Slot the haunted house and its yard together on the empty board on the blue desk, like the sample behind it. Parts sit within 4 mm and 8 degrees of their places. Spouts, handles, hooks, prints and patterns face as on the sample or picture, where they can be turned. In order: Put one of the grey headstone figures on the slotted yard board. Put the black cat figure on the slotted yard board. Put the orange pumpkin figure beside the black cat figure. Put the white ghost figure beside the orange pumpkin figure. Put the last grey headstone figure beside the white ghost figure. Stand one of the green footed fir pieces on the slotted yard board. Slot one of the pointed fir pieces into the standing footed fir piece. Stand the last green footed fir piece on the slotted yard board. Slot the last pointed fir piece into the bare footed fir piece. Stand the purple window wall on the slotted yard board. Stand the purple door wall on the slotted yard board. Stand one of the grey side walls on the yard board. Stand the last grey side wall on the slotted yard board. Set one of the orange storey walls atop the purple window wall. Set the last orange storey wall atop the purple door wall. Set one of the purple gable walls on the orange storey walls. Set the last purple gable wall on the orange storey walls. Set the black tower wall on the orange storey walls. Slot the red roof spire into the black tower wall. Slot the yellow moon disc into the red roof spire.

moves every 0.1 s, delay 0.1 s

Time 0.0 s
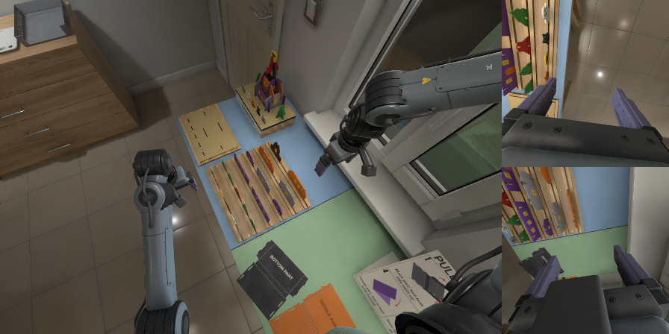C564 R561650322500600500589500545094e609528295 L439671305500600500411500455094e452642220 E474564

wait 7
L498499501501500501500
L494496504502501503500
L488492507504503506500
L483487511506505509500
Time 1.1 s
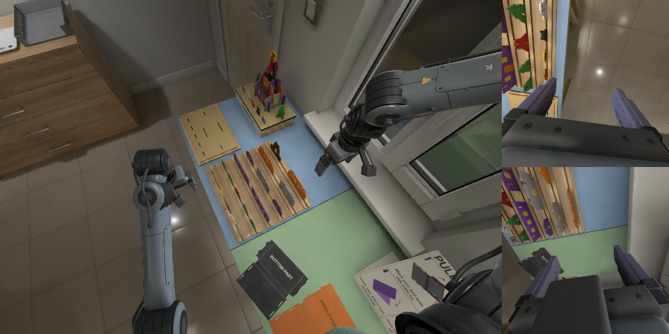C564 R561649322500600500589500545094e609528295 L437669307495600504410497457094e449642220 E474564

L479483514508506511500
L475478517510508513500
L473473519512510516500
L473469520513512518500
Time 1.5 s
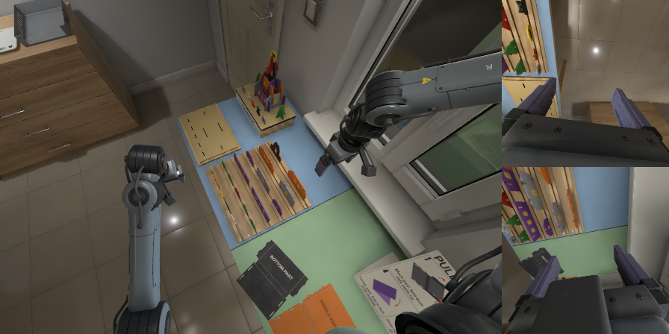C564 R561650322500600500589500545094e609528295 L426659314476595520407483467094e439640219 E474564

L475466520513514519500
L478463519513516520500
L482463517512518521500
L487464515511520522500
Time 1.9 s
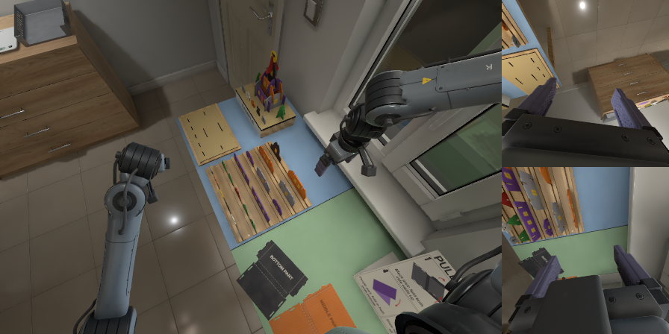C564 R561650322500600500589500545094e609528295 L416643323457578545410459484094e421635216 E474564

L493467511509522521500
L498473505507524520500e458476488
L503482499504526519500e456472485
L504492492500526517500e459470480
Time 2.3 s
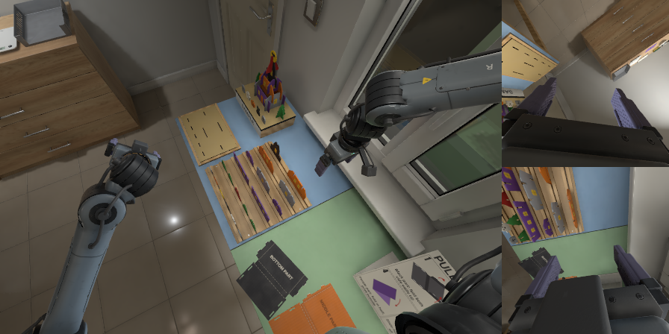C564 R561649322500600500589500545094e609528295 L415631325456557569427433509094e402624211 E474564

L507503483496526515500e462470476
L507512473493526512500e464468473
L503521463488525510500e467467470
L499529453484523508500e471466468
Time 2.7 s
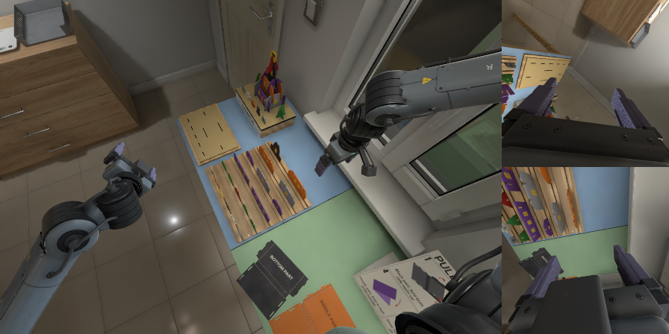C564 R561649322500600500589500545094e609528295 L417636314474558577452423542094e386609199 E474564

L496534444481519505500e474465468
L491535435479516503500e479467466
L487533428478513502500e484468464
L486531423477510501500e489469466
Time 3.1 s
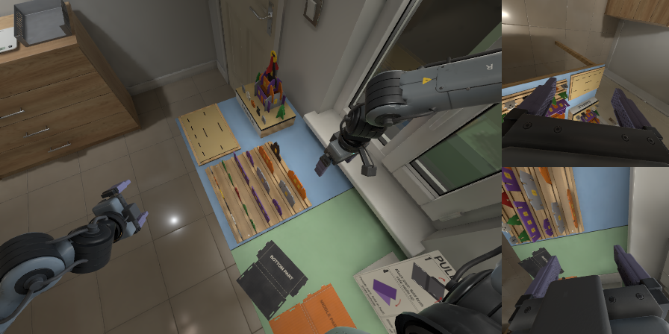C564 R561649322500600500589500545094e609528295 L414651285488578561471438573094e376595183 E474564

L486526421476507499500e491472466
L487521422477504498500e495475469
L489516425478501497500e497478471
L491511430480500497500e500481474
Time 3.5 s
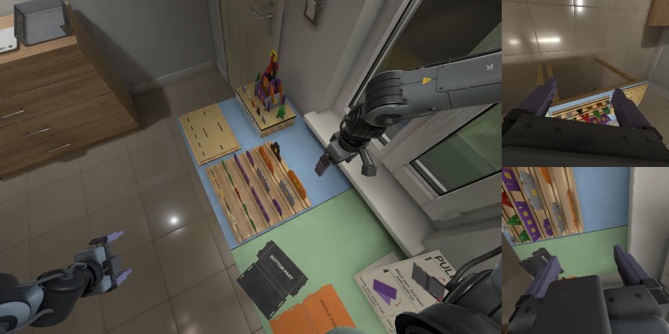C564 R561649322500600500589500545094e609528295 L408661247495596528476471593094e374583168 E474564

L494506436482499497500e501484476
L497503444484498497500e501487479
L498502454487498497500
L499500464490498498500
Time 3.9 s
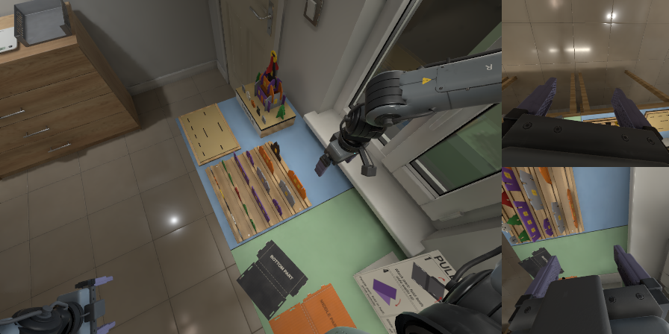C564 R561650322500600500589500545094e609528295 L407662225498600508473492596094e375577157 E474564

L500499473492498498500
L500499484495499499500
L500500494
hold
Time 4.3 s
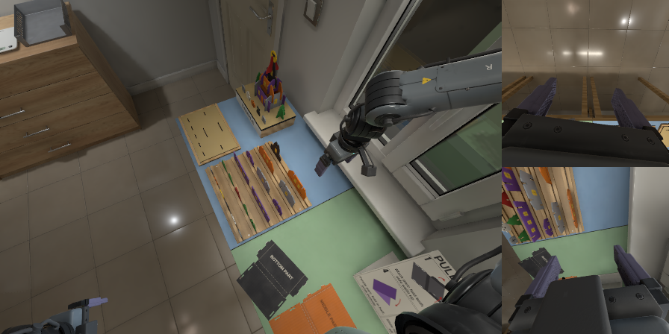C564 R561650322500600500589500545094e609528295 L407662217500600500471500596094e376575154 E474564

hold
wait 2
L500500500 B500501498
B501504493
B502507485
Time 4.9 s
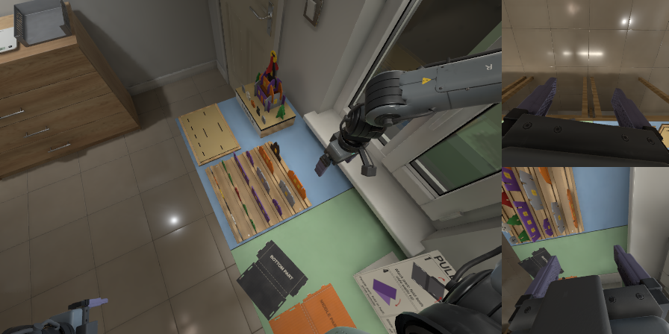C564 R562650321500600500590500545094e609528294 L407662217500600500472500596094e375575155 E474564

B503511478
B504514471
B505517464
B506521458
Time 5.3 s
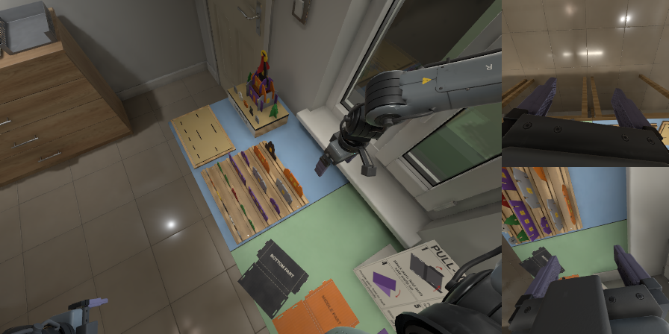C563 R565648323500600500591500542094e612526293 L408660222500600500474500597094e373573163 E474564

B507524452
B508526446
B509529440
B510531436
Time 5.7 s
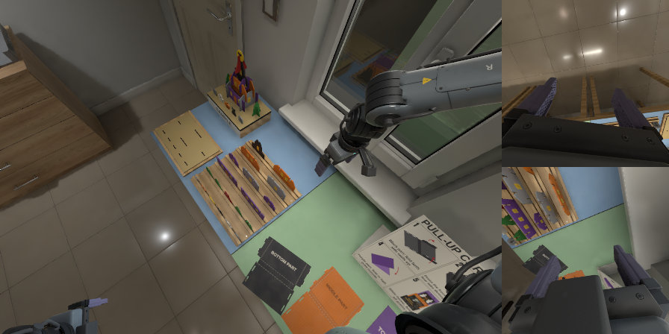C564 R566647320500600500592500540094e612525288 L406659225500600500477500597094e368572167 E474564

B510533432
B511534428
B512536425
B512538422
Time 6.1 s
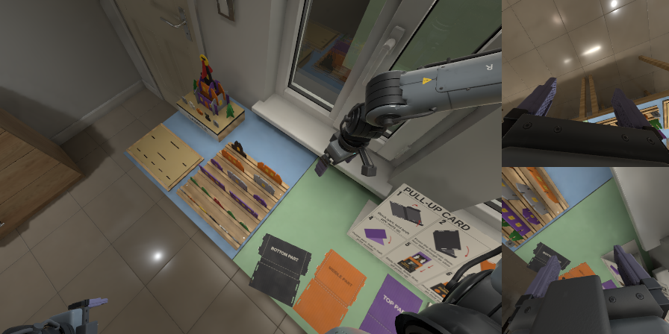C564 R569649321500600500592500539094e615528288 L408662227500600500478500598094e369575171 E474564

B513539420
B513539419
B513539419
B513538419
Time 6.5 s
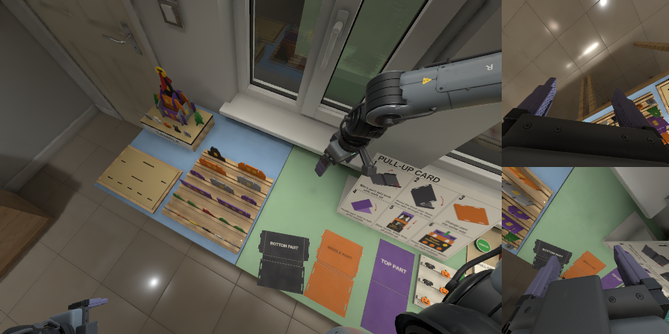C563 R564650323500600500592500539094e611529289 L404663228500600500477500597094e365576171 E474564

B513538420
B512538421
B512537423
B512536426
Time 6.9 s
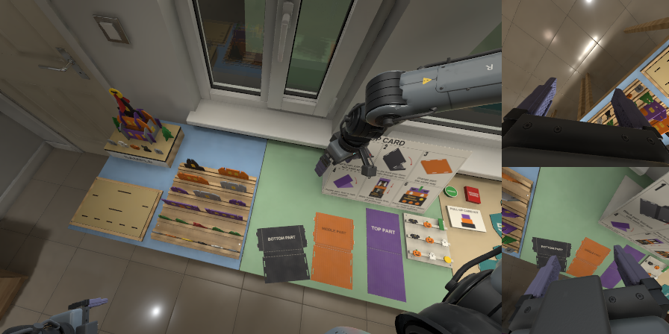C563 R565649322500600500592500538094e611527289 L404661229500600500478500598094e365574173 E474564

B511534429
B510532433
B509530438
B509528443
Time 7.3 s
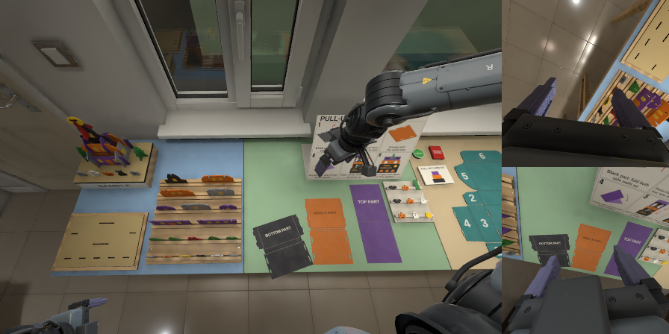C564 R569650320500600500591500541094e616529288 L410663221500600500475500597094e374576163 E474564

B508526447
B507522453
B506519460
B504516467
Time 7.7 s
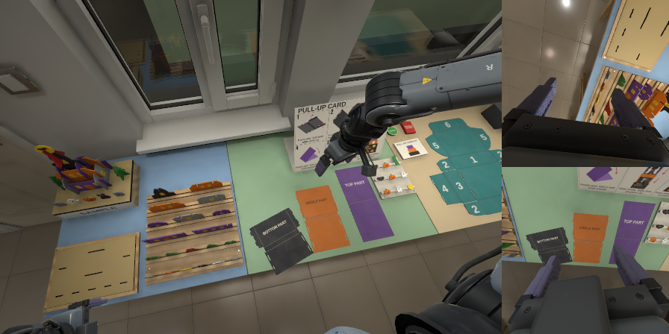C564 R565648322500600500591500542094e612527292 L407660223500600500475500597094e372574163 E474564

B503513473
B503510480
B502507487
B501503494
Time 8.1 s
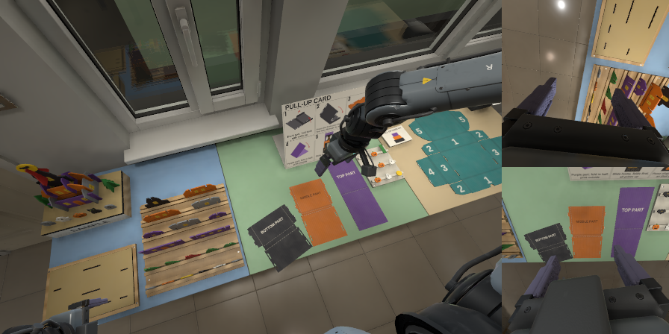C564 R564648324500600500590500544094e611527296 L408660221500600500473500596094e375574159 E474564

hold
hold
hold
hold
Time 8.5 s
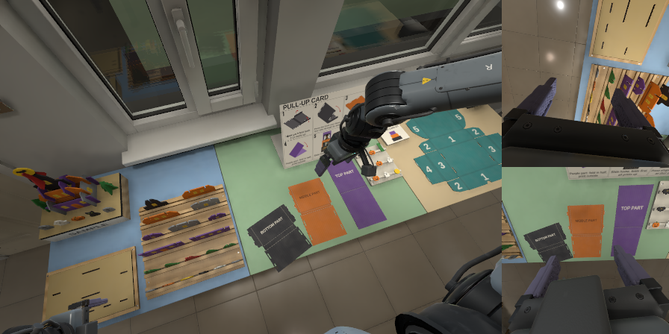C563 R564646323500600500590500545094e611524296 L409658219500600500472500596094e377572157 E474564

E504500
E521500
E549499
E582499
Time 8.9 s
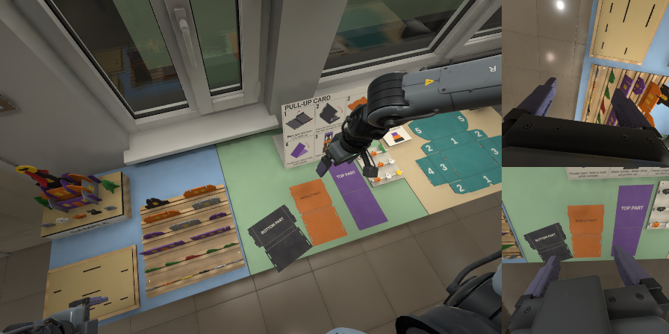C564 R565646323500600500590500544094e612524295 L409658220500600500473500596094e377571158 E477564

E611499
E633499
E646499
E648499
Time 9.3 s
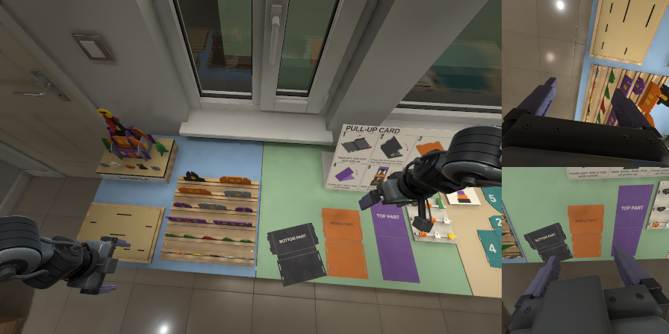C563 R589645297500600500600500508094e623524254 L407658258500600500510500600094e354571212 E505563

E639498
E620499
E593499
E559499
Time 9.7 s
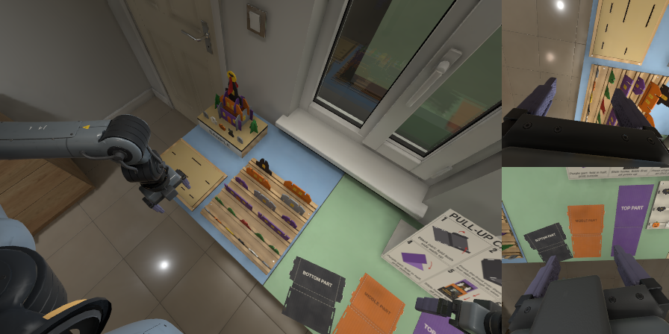C563 R610648227500600500585500447094e612527173 L441661305500600500567500574094e371574300 E539563

hold
hold
hold
hold
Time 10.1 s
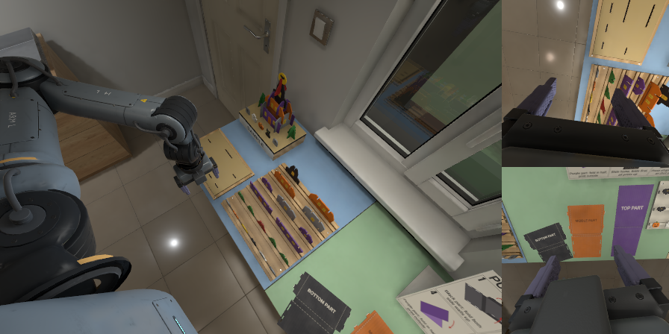C563 R608650201500600500568500427094e595529148 L463663319500600500584500555094e394576331 E547563

hold
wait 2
R500503500e500503500 L500503500e500503500
R500511500e500511500 L500511500e500511500
R500519500e500518500 L500519500e500518500
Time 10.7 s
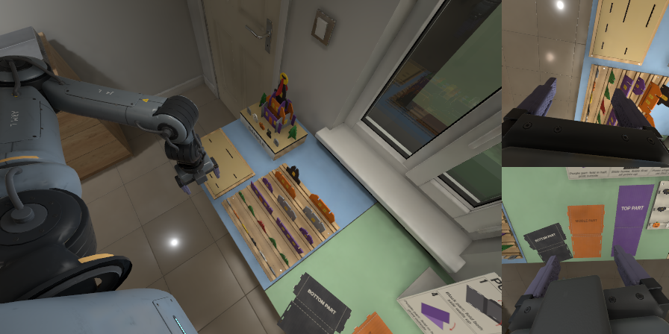C563 R607652200500600500568500427094e595531147 L464665319500600500584500554094e395578332 E547563

R500522500e500522500 L500522500e500521500
R500520500e500521499 L500520500e500521500
R500516500e499517499 L500516500e499518500
R500508500e499509499 L500508500e500510500
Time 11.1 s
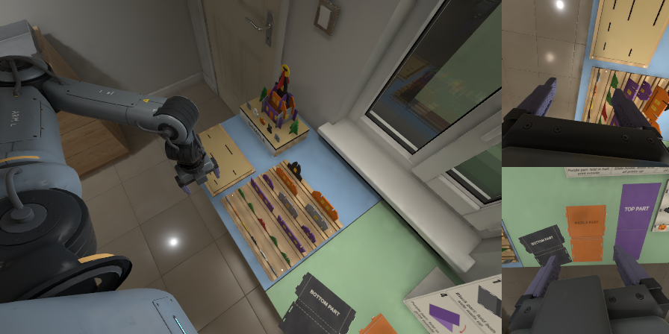C563 R603652199500600500568500427094e591531146 L459665317500600500584500555094e390578330 E547563

hold
hold
hold
hold
L503510500500500500460
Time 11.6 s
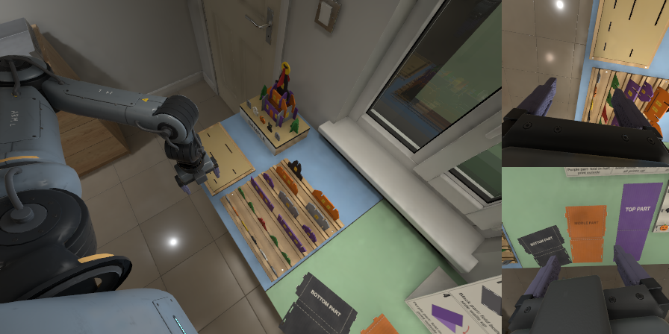C563 R602649199500600500568500426094e589528146 L459662319500600500584500554094e390575332 E547563

L507521499500500500460
L513529499500499500460
L517535499500499500460
L519539499500499500460
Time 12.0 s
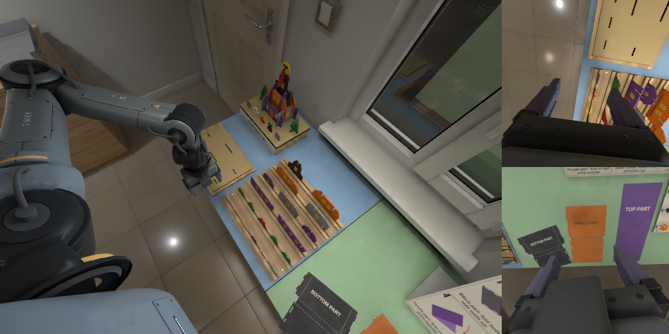C563 R602649199500600500568500426094e589528146 L463672319500600500584500554067e398582335 E547563

L520540499500499500468
L519537499
L517531499
L513521499500499500500
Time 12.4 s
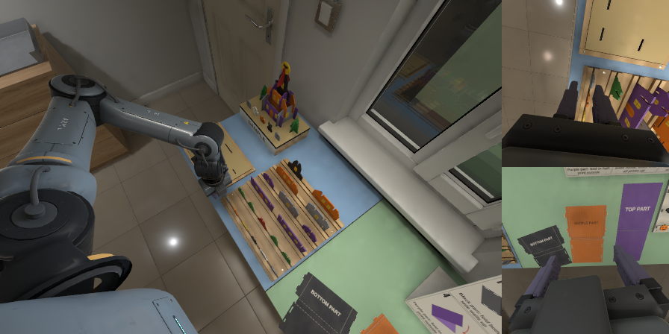C563 R602649199500600500568500426094e589528146 L472689318500600500583500555028e408592337 E547563

L509511499
L504504500
L501501500
hold
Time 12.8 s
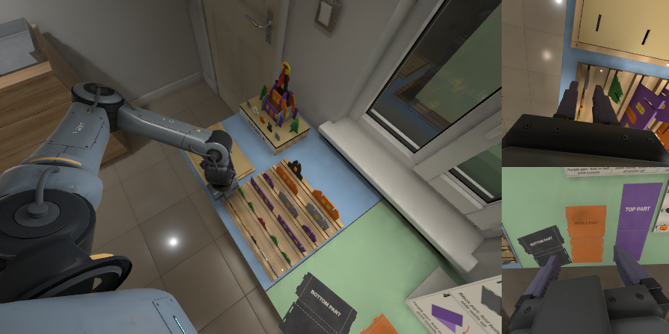C563 R602649199500600500568500426094e589528146 L475694318500600500583501556028e411595337 E547563

hold
L500505501
L500511502
L500515501
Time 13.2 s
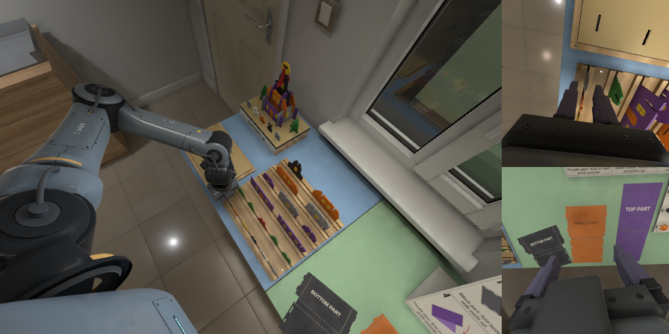C563 R602649199500600500568500426094e589528146 L475696318500600500583500556028e411596337 E547563

L500515501501500499500
L501513501
L500511500500500500472
L500508500
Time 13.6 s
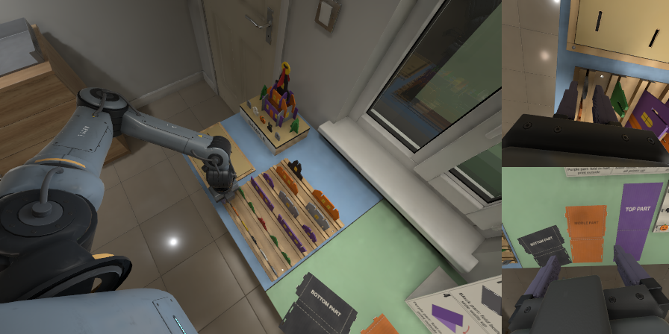C563 R602649199500600500568500426094e589528146 L475702319500600500583500556028e412598336 E547563

L500504500
hold
L500500500
hold
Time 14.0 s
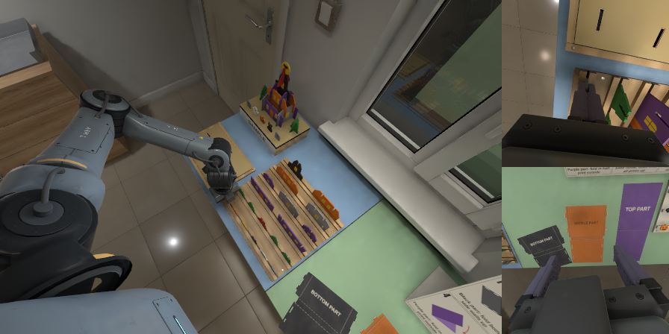C563 R602649199500600500568500426094e589528146 L475703319500600500583500556003e412599336 E547563

hold
L500496500e501495502
L500492500
L500490500
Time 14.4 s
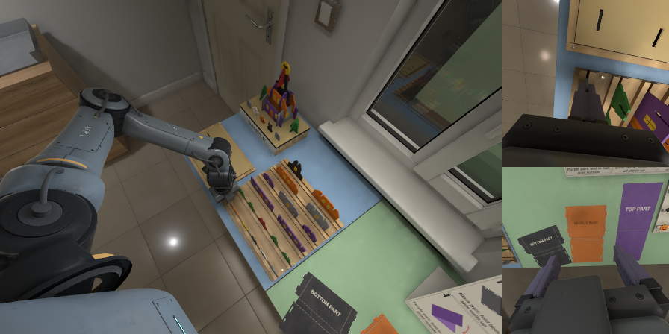C563 R602649199500600500568500426094e589528146 L476701319500600501583499556003e412597337 E547563

L499490500
L497492504
L494494510
L490497517
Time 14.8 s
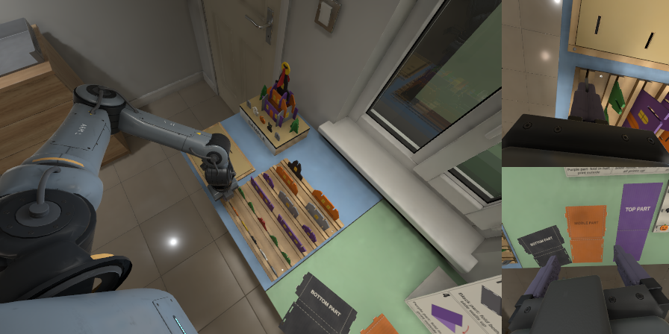C563 R602649199500600500568500426094e589528146 L473698322500600500583500556003e410595337 E547563

L486499522
L483501525
L482502527
L482502526
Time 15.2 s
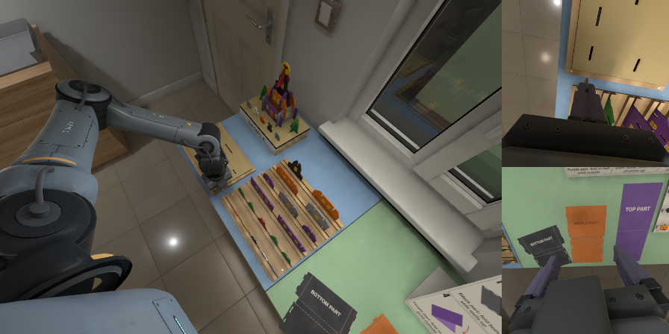C563 R602649199500600500568500426094e589528146 L467698331500600500583500556003e403591336 E547563

L484502523
L488502518
L493501512
L496500506
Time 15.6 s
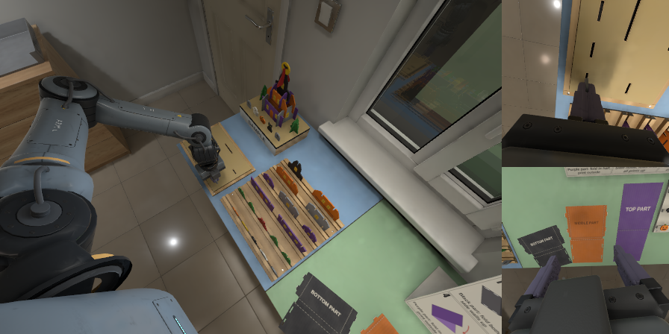C563 R602649199500600500568500426094e589528146 L462699340500600500583500556003e400588335 E547563

hold
hold
hold
L501501500500501500500
L501503499
